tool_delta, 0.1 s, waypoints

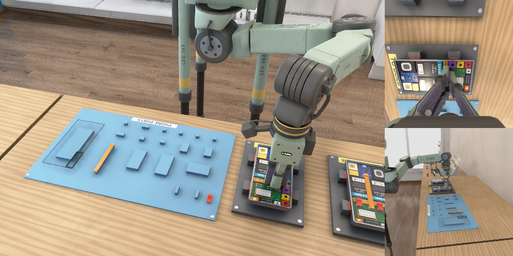R 174 524 436, 0 100 0, -26 0 -97, 0. Camera 1433, 0 66 75, 100 0 0

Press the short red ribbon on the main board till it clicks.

R500500501500500500500
